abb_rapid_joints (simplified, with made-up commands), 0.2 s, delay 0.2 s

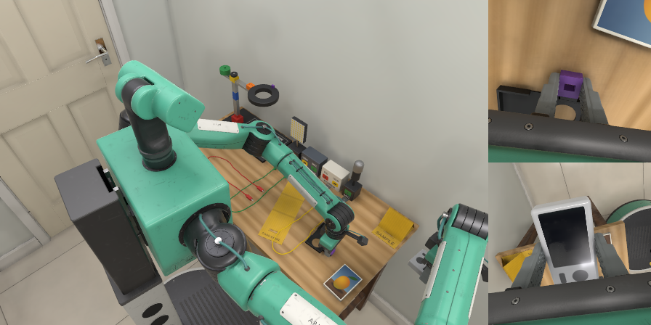R joints 100 80 -93 104 -87 96 -68, 510 -512 307, 0 0 -100, -100 -3 0, 57. L joints 69 -15 -102 65 73 -76 8, 485 -225 15, 1 0 -100, -97 -23 -1, 25. Torso joints 664. Base. Camera -80 -607 1158, 35 58 -73, 83 -56 -4
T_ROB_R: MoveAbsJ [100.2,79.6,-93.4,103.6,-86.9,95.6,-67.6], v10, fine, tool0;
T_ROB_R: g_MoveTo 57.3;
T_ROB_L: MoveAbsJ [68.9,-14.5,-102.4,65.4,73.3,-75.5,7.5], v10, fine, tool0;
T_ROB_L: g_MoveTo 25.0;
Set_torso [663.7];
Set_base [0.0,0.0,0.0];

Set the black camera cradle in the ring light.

T_ROB_R: g_MoveTo 47.4;
T_ROB_L: MoveAbsJ [69.4,-14.2,-102.0,66.4,73.4,-76.0,7.9], v20, fine, tool0;
T_ROB_L: g_MoveTo 0.2;
Set_base [0.0,0.2,0.0];
